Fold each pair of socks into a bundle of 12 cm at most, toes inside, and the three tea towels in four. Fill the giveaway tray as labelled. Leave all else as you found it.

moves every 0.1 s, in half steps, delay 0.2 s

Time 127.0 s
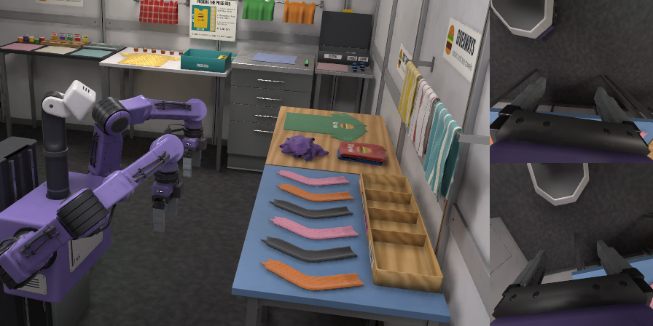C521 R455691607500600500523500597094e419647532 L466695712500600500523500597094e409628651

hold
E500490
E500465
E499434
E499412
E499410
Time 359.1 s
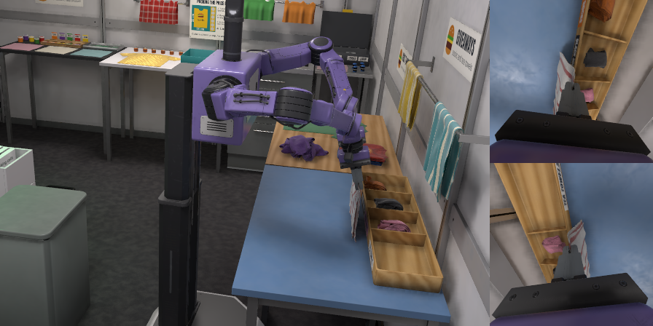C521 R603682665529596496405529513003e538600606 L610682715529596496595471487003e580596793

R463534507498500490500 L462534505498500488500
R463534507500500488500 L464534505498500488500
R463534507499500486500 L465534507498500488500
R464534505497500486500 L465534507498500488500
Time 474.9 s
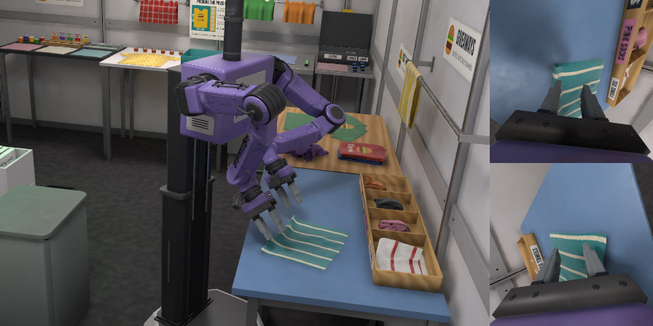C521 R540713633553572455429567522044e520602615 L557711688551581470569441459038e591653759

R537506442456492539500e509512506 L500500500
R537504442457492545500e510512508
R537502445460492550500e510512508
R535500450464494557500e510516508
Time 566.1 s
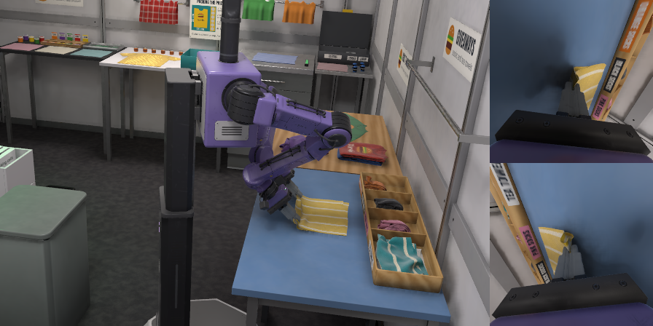C521 R560724683572568489432573510003e578632661 L567724732572569490568427490002e534652814

hold
R500502498
hold
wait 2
R498498500498500498513 L500500502500500500513
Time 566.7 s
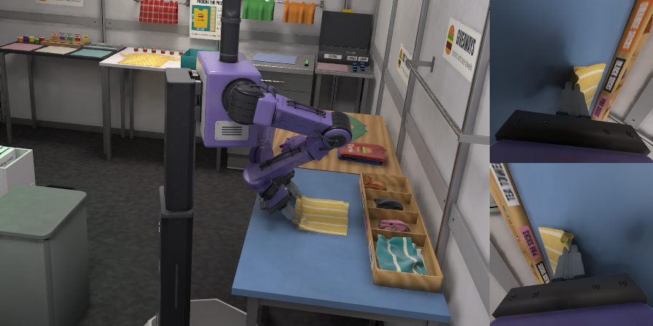C521 R560724683572568490432573510003e578632661 L567724732572569490568427490002e534652814

R496496499 L498500502500500498500
R496494501 L498498500e509494497
R496494501 L496498499e513490494
R490496500 L492494501e515486494
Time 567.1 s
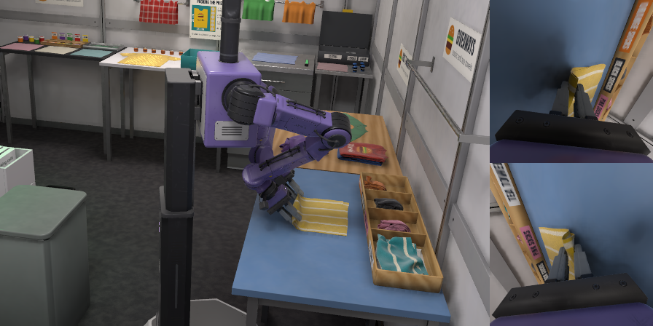C521 R560724683573568489433574509016e578633661 L567724732572568490567427490015e534652814

R484496501 L484494501e511490498
R475494504501498504500 L475492502499500504500e508488499
R471488505501498506503 L469490503501500508503e510486502
R469484505501500506500 L469484505e512482500
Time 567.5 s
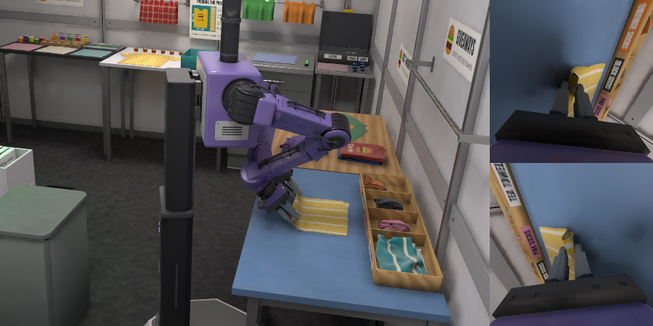C521 R557723683573568489433573509016e578634662 L564723732572568490568427490015e536650813

R473480504501500504512 L473480504501500504511e517480497
R489472502501500506500 L483480503501500506500e516476499
R506468499500500512506 L494482501502500512500
R525462496501498518500 L500480500503500519500
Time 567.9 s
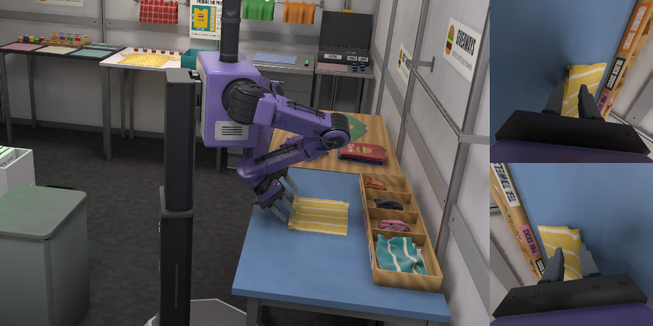C521 R553719684570571490430571510030e578633662 L559720733569571490570430490030e538647813

R533462497502492525500 L502476498504498525514
R537464498502486527500 L503474496503498529500
R536470500502482527500 L503478496503496529500
R536474502502482527500 L503482496502488527500
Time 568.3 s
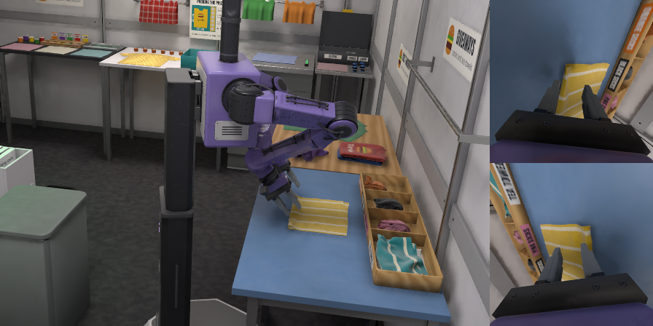C521 R557713683562578492422562508036e580622655 L559716733561579491578438489044e540643814

R536478504500482526500 L503484496499480520500
R534482505500480526500 L503486494497474518500
R534486505500480526508 L503488494497474516500e506506489
R534488505502480525500 L503490492497474516500e506506489
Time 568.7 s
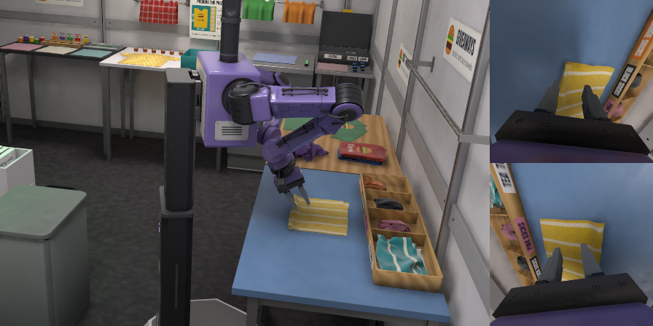C521 R563709684549587498413549499036e580605642 L560713732549587496587451496044e543638814

R534488505502478525500 L503490492497474516500e506506487
R531490507501476520500 L502490490495472515500
R533492507501472518500e478464472 L502492490495472515500
R535492510502470514500 L502492488497474516500
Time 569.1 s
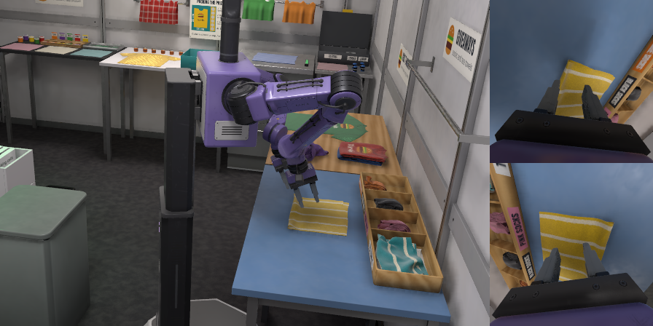C521 R569707685534594504407535487044e575594632 L560711731540592502591460511044e544639812

R535492508502470514500 L502492488497474518500
R533492507500470514500 L502494488497474518500
R535494510500472514500 L500494486495472515500
R535494510500472514500 L498496486495474515500
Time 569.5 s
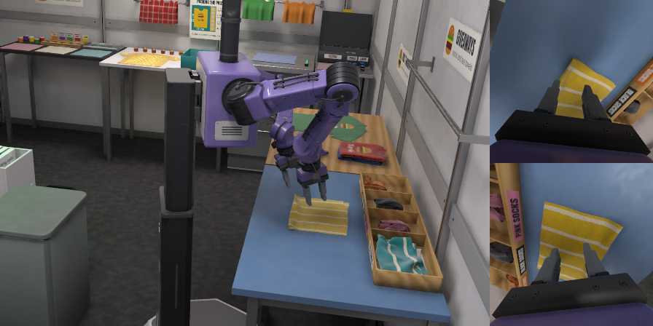C521 R576705686523597510408525468044e571586629 L561709729528596506591471529044e546639808

R533494511502470514500 L500496486497474516500e509502483
R533494511502470514500 L500498486497474518500e507504483
R533494511502470514500 L500498486497472516508e506504485
R532496513502470512500 L500500486496472512500
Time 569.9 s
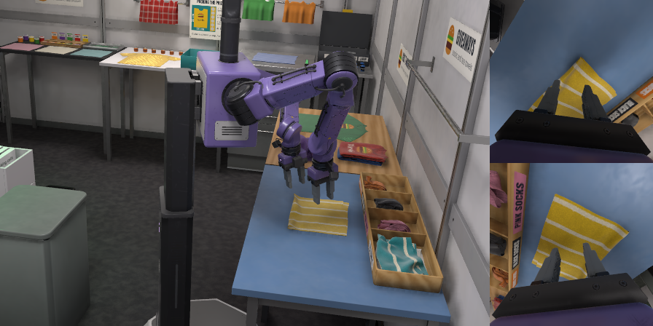C521 R581705688513598513413518454044e570581633 L561709726519598507588480543044e548638805

R530498513502470512510 L501500484495472507500
R526498512502470514500 L501502484495470505500
R525498510502470514500 L501502482495470503500
R524498512502470512500 L501504482495470503500e503508484
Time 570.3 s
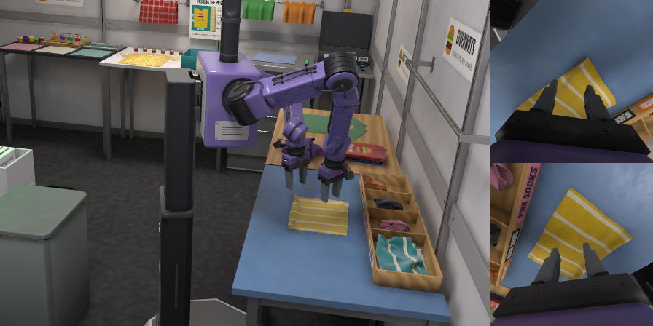C521 R588704691501599516423510438054e571584632 L561709723510599507579487560052e549639802

R524500514502470511500 L501506482496470501500e502510486
R524502514502470511500 L501508484495468503500e500512486
R524502514502470511500 L501508482496468501500
R524502514502470511500 L501510480495468503500
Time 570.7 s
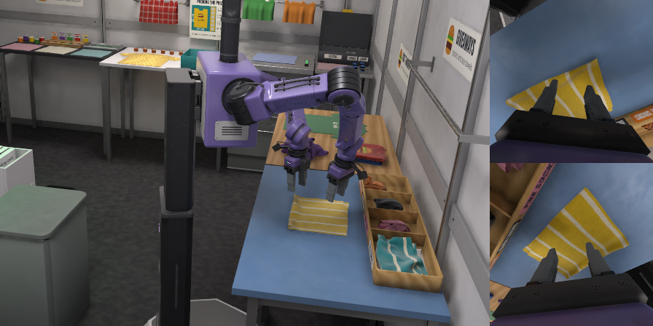C521 R592704693490598516435506424054e573592628 L561710720507600506566490575052e550640799

R524502514502470511500 L499512480495470503500
R522502516502470512500 L500512478495470503500
R522502516502470511500 L499512480496470501500e500512486
R521502518502470511500 L500514478496470501500e498516486
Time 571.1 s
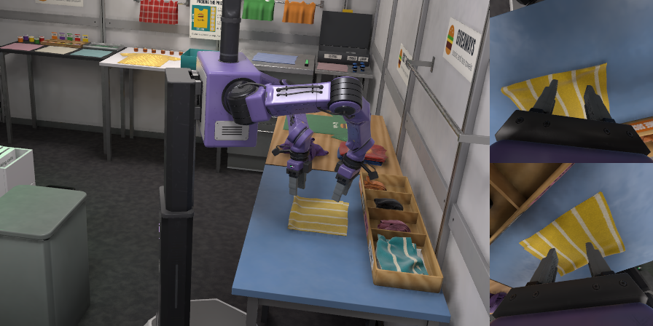C521 R596704695482597514448503415054e575597629 L561712717505600505552493585052e551641797

R522504516500470510500 L498516477495470503500e496518485
R520504517500470510500 L498516477495470503500
R520506517502470511500 L500518478495470503500
R518506515502472511500 L500518478496472501500
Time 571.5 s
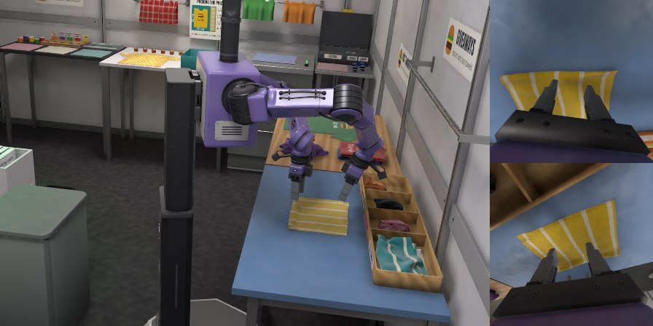C521 R600705698471595510467500405054e578604635 L561715713502600503533496594052e551644793

R516506513501476508500 L499516480496474501500
R510504512501480506500 L499512484496480501500
R507502509501486504500 L498508489498486502500
L499504494498492500500e496510497
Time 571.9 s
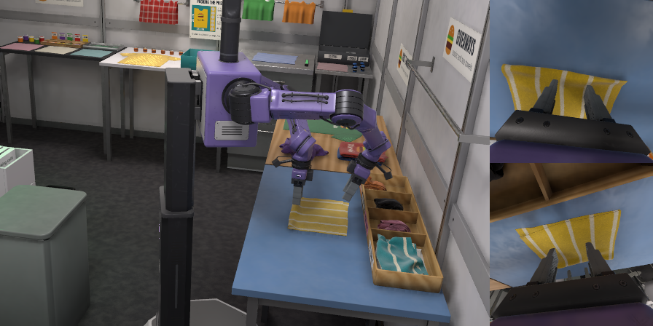C521 R603706701465593506483500401054e580609641 L561718709500600501517499598052e551645790

L498502498
R500500500
hold
hold
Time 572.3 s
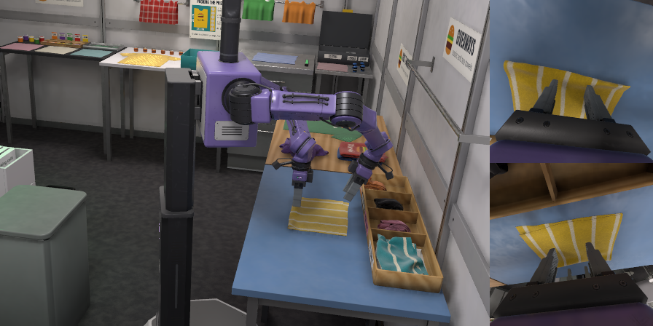C521 R603706702463593505486500401054e580610642 L561718708500600500514500599052e550646790

L498504500
L496508497
L493514495
L491520492
L493524495
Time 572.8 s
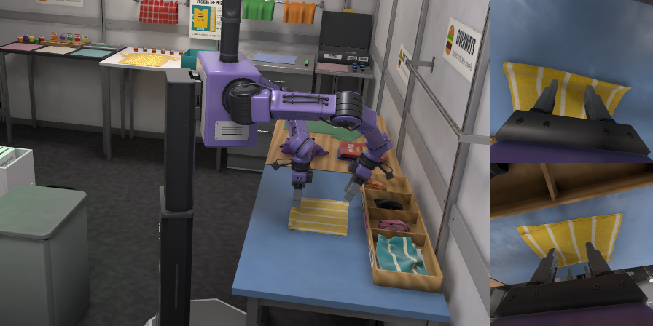C521 R603706702463593505486500401054e580610642 L560719708500600500514500599052e550647789

L494526497
L496524499
L498520502e492516499
L500516502
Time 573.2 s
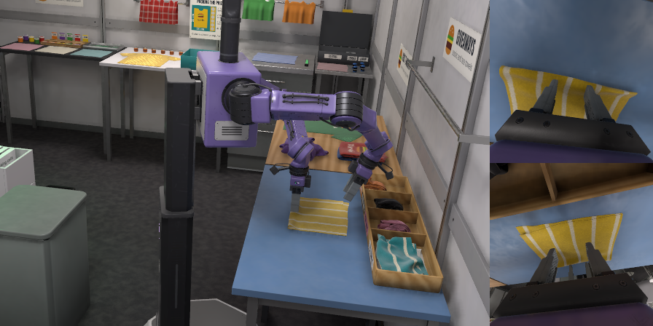C521 R603706701463593505486500401054e580610642 L559724707500600500514500599052e549649788

L500512500
hold
hold
hold
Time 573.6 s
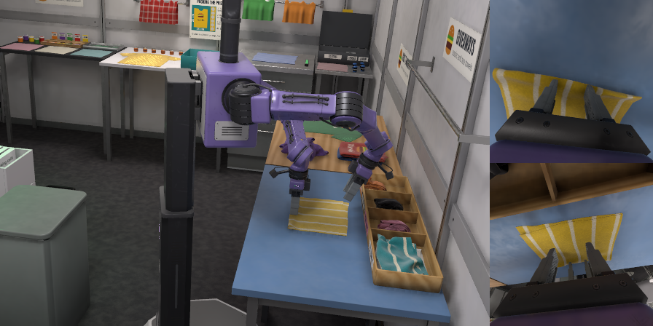C521 R603706702463593505486500401054e580610642 L559726707500600500514500599052e548651788

hold
L500502500
L500504500
L500506500
L500506500
L500506500
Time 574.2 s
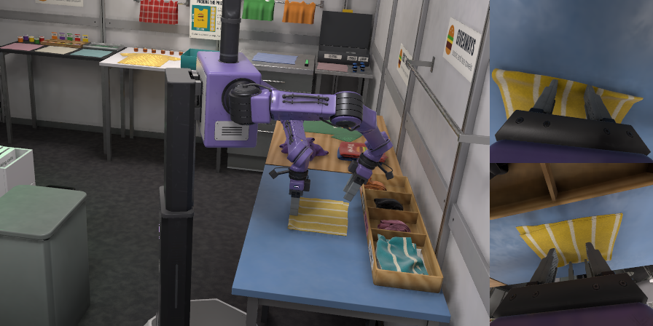C521 R603706701463593505486500401054e580610642 L559727707500600500514500599052e548651788

L500506500
L500506500
hold
hold
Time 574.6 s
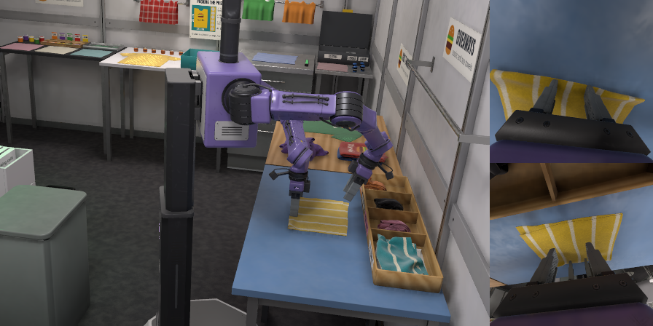C521 R603706702463593505486500401054e580610642 L559728707500600500514500599052e548651787

L500506502500500502494
hold
L500504502
hold
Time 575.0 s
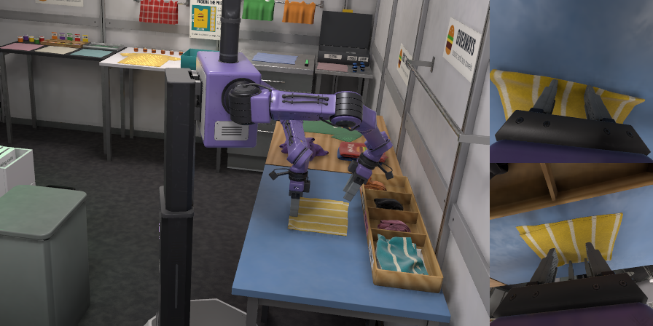C521 R603706702463593505486500401054e580610642 L559728707500600500514500599046e548651788

L500504500500500500495
hold
L500504500500500500495
hold
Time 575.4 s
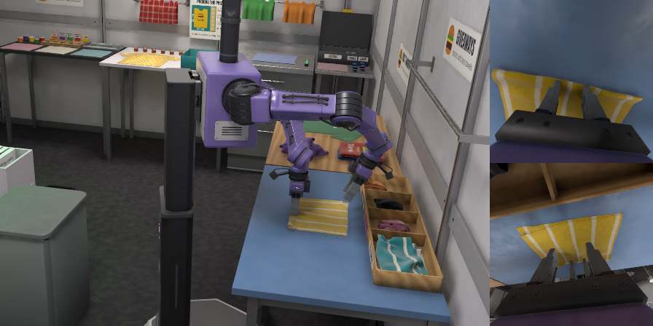C521 R603706701463593505486500401054e580610642 L559728707500600500514500599041e548651788

L500504502500500500494
hold
L500506502500500500495
hold
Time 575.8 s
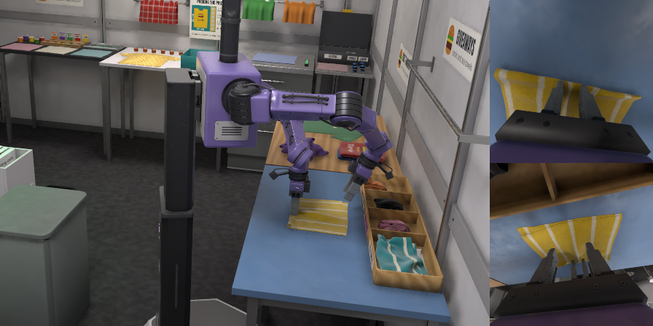C521 R603706701463593505486500401054e580610642 L559728707500600500514500599031e548651788

L500504500
hold
hold
L500504502500500500494
hold
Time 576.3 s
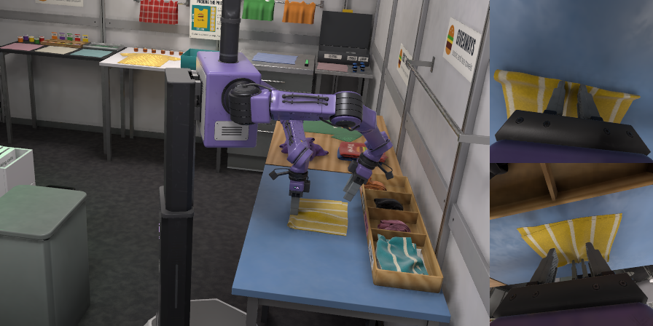C521 R603706702463593505486500401054e580610642 L559728707500600500514500599026e548651788

L500504500500500500495
hold
L500506500502500502496
hold
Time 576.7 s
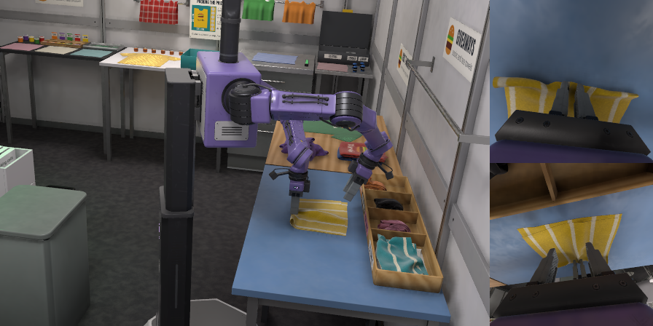C521 R603706702463593505486500401054e580610642 L559728707500600500514500599016e548651788

L500504500500500500493
L498504500500500500493
L498504502
hold
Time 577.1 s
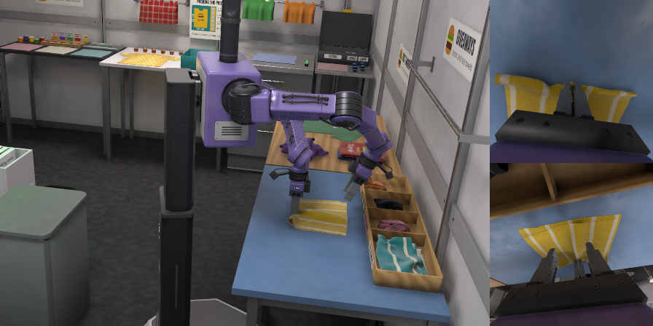C521 R603706702463593505486500401054e580610642 L559728707500600500514500599008e549651787

hold
L498506502
hold
hold
L498504502
hold
hold
hold
L500506502
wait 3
L498504502
hold
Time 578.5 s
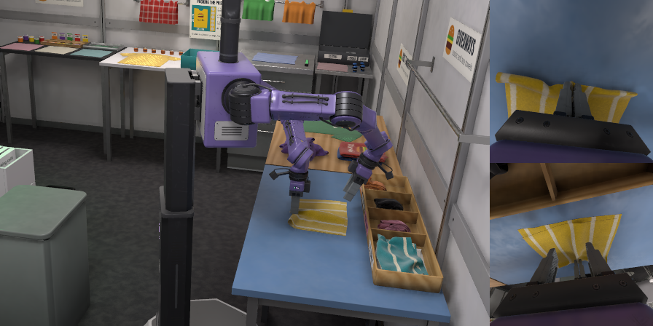C521 R603706701463593505486500401054e580610642 L559728707500600500514500599008e549651787

hold
L500506502
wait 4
L498504502
hold
hold
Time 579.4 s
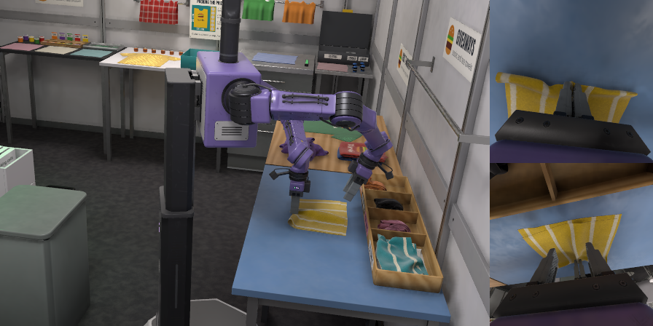C521 R603706701463593505486500401054e580610642 L559728707500600500514500599008e549651787

L500506502
hold
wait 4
L498504502
hold
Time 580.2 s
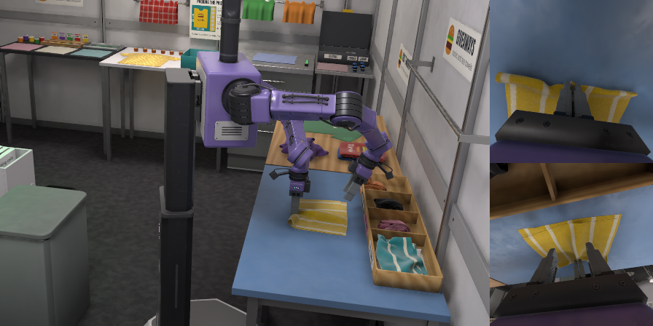C521 R603706701463593505486500401054e580610642 L559728707500600500514500599008e549651787

hold
L500506502
hold
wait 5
L498504502
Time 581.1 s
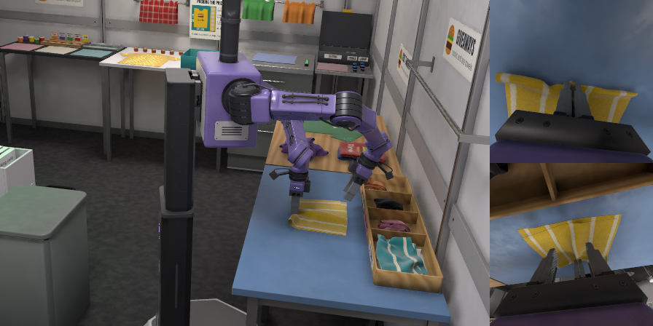C521 R603706701463593505486500401054e580610642 L559728707500600500514500599008e549651787

hold
L498506502
hold
L500506502500500500495
L500504500
hold
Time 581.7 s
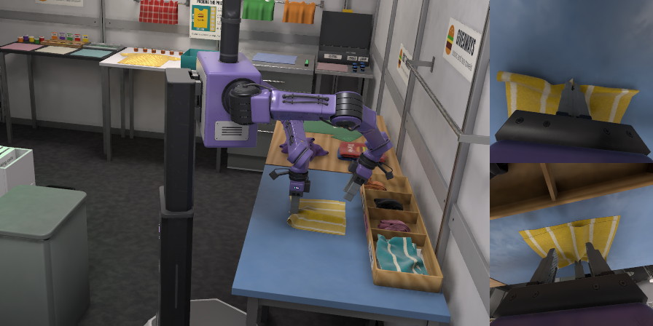C521 R603706701463593505486500401054e580610642 L559728707500600500514500599002e549651787

L500506502
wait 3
L500496500500500500504
L500490502
L498480502
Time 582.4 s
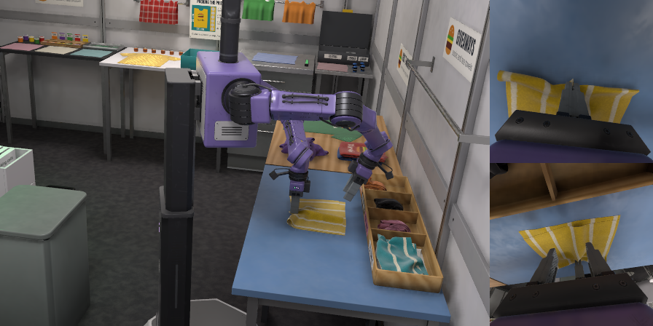C521 R603706701463593505486500401054e580610642 L559728707500600500514500599002e549651787

L498470502
L498464500502498500500
L500462500e508484503
L500464498
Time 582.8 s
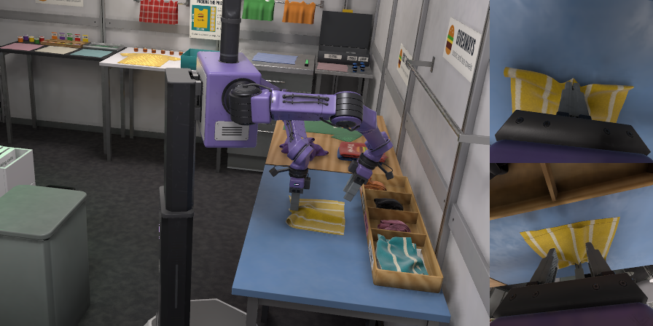C521 R603706702463593505486500401054e580610642 L559723707500600500513500599002e550648788

L502464500500500500500
L504464501
L504464501
L504462499e508482503
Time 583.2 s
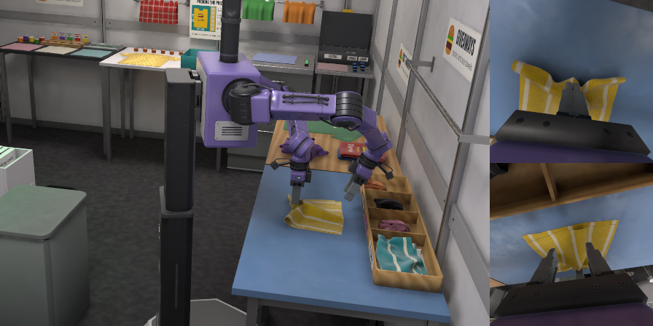C521 R603706701463593505486500401054e580610642 L559717707500600500513500599002e551645789

L504464499e506484503
L506464499e506484503
L506464499e508480501
L506468499e508482501
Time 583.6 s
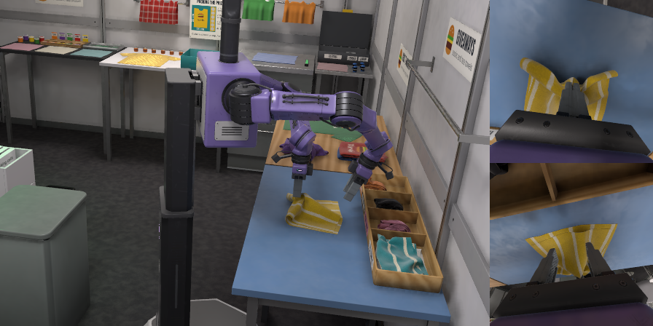C521 R603706701463593505486500401054e580610642 L560710707500600500513500599002e553641789

L506470499e506484501
R500500500 L504478499
L504484499
hold
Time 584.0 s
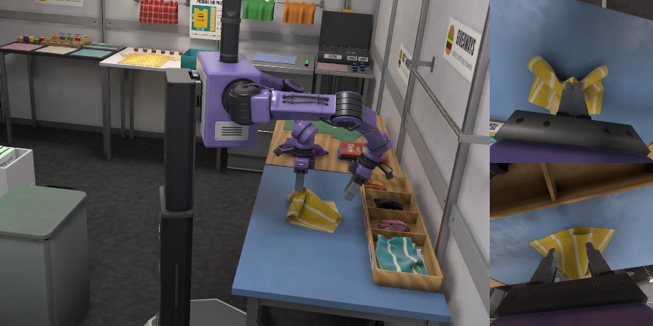C521 R603706701463593505486500401054e580610642 L561705707500600500513500599002e554639790

L502496500
hold
hold
hold
R496506501500498500494
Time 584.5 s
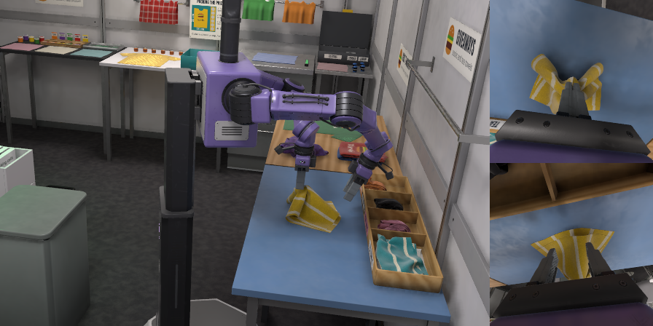C521 R603706702463593505486500401054e580610642 L562703707500600500513500599002e554637789

R494512501
R488520502
R485526504500498500500
R483530505500496500500
R481532505
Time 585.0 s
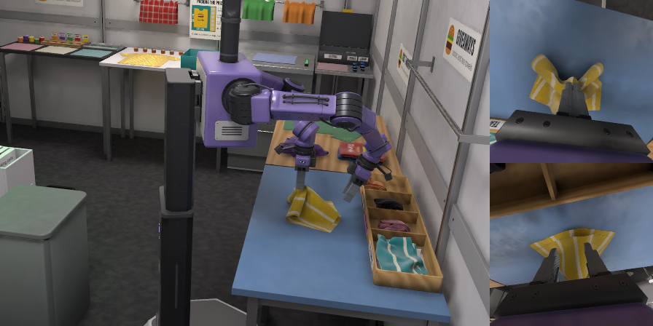C521 R602708702463593505487500401048e580612643 L562703707500600500513500599002e554637790

R481532503500496500500
R483532503
R483532503
R484532501
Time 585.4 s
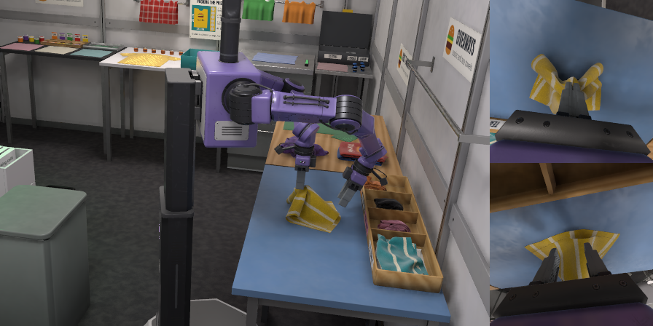C521 R599714703463593504489500401048e581614644 L562703707500600500513500599002e554637790

R484532501
R484532501
R485530504
R488526502
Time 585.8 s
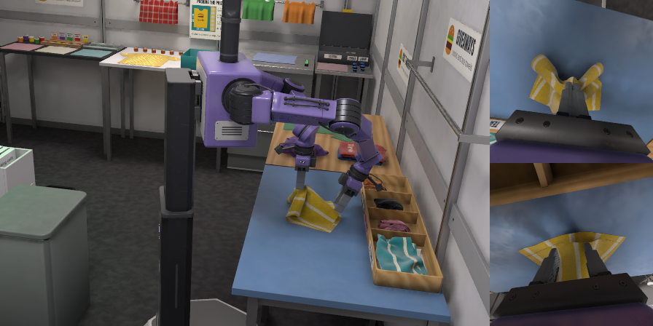C521 R596719703463593504489500401048e581617645 L562703707500600500513500599002e554637790

R492520501
R494516499
hold
hold
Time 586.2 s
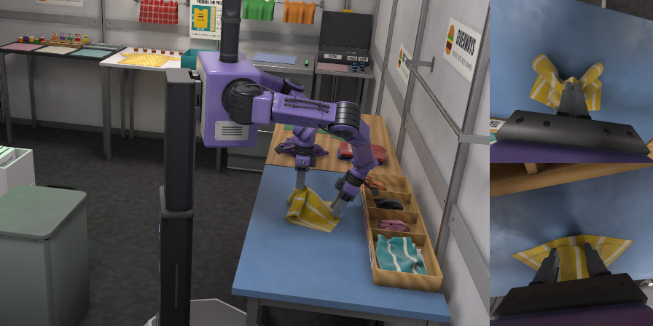C521 R594724703463593504489500401048e580620646 L562703707500600500513500599002e554637790

R500500502
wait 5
R500498502
hold
hold
hold
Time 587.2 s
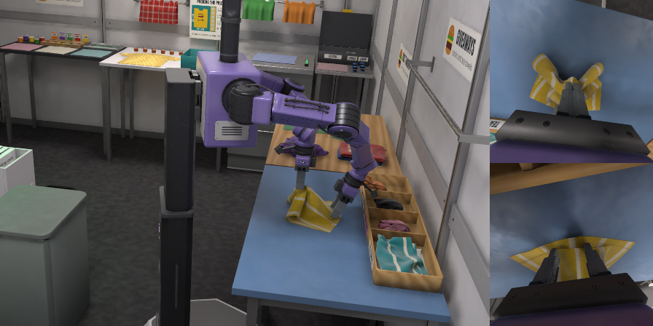C521 R594725703463593504489500401048e581620646 L562703707500600500513500599002e554637790

hold
R498502500
R496506499
R496508499
R496510499
R496508501
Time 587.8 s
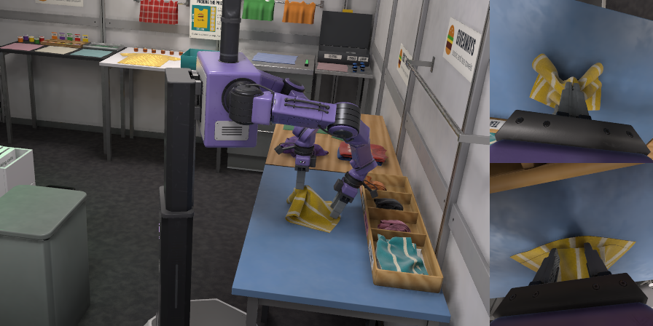C521 R593726704463593504489500401048e580620647 L562703707500600500513500599002e554637790

R496508501
hold
hold
R498506500
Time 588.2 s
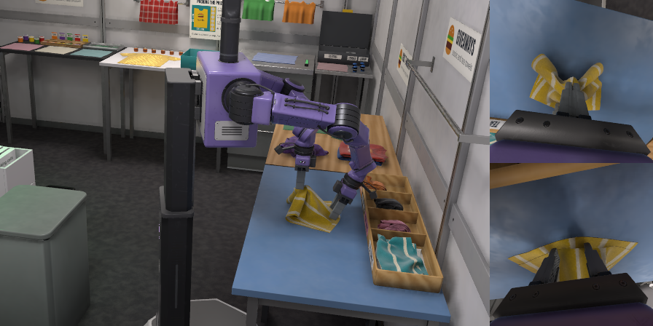C521 R593726704463593504489500401048e580621647 L562703707500600500513500599002e554637790

hold
R498504500
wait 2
R498504500500500502494
hold
R498504500500498502497
R498504500500498500490
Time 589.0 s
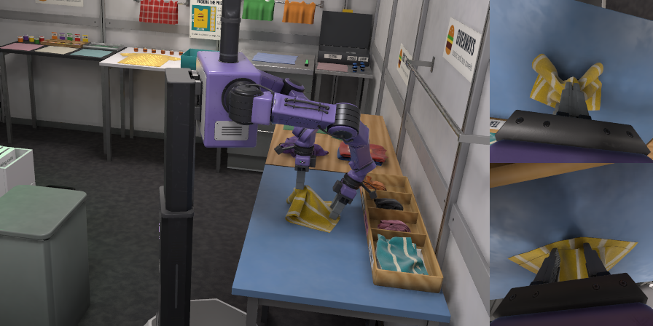C521 R593726704463593504489500401042e580621647 L562703707500600500513500599002e554637790

R498504500500500500500
R498504500500500500509
hold
hold
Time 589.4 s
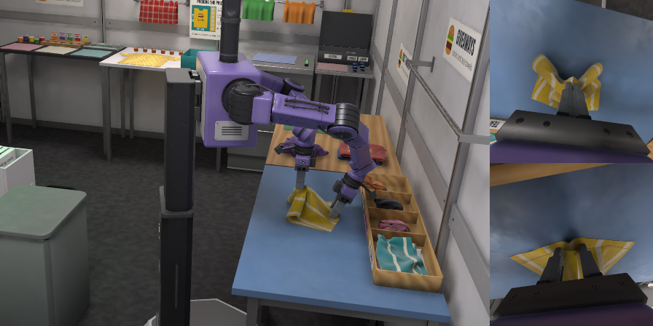C521 R593726704463593504490500401035e580621647 L562703707500600500513500599002e554637790

R500504498500500500494
hold
hold
hold
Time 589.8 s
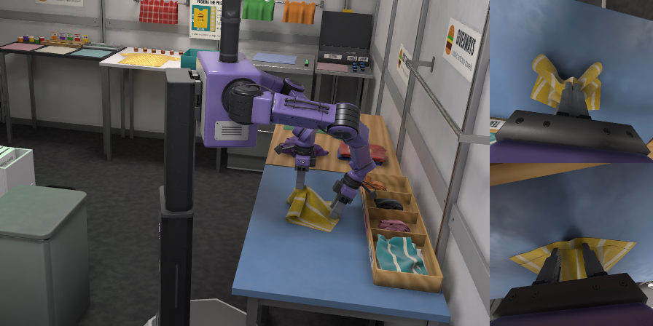C521 R593726704463593504490500401036e580621647 L562703707500600500513500599002e554637790

R500506500500500500494
hold
hold
R500504500
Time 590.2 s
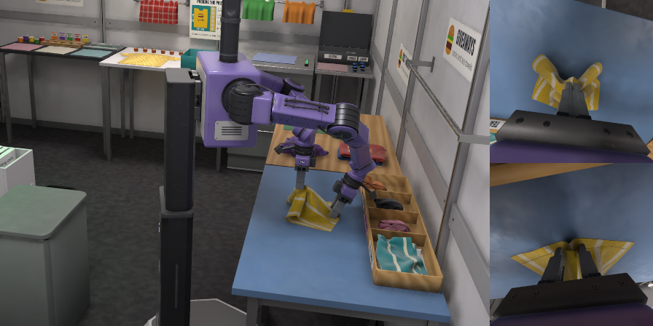C521 R593726704463593504490500401030e580621647 L562703707500600500513500599002e554637790

R500504500500500502494
hold
hold
hold
